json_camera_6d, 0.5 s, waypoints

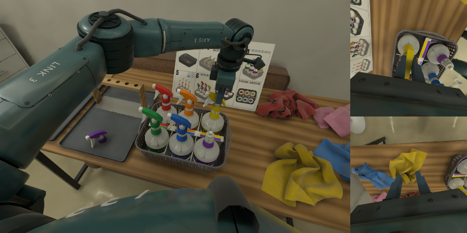R 396 121 325, 1 54 84, -100 -6 5, 34. L 151 -62 562, 0 67 74, -26 72 -65, 14. Base. Head 15 48. Camera 1378, 0 -67 -74
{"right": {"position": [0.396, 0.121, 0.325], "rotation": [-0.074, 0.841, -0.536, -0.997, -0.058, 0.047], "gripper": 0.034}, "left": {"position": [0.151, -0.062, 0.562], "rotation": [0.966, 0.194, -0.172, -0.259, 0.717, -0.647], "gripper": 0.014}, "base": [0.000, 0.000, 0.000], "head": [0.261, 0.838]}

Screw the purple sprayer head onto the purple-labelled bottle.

{"right": {"position": [0.396, 0.121, 0.326], "rotation": [-0.074, 0.840, -0.538, -0.997, -0.058, 0.047], "gripper": 0.034}, "left": {"position": [0.151, -0.062, 0.562], "rotation": [0.965, 0.196, -0.172, -0.261, 0.718, -0.645], "gripper": 0.036}, "base": [0.000, 0.000, 0.000], "head": [0.261, 0.838]}
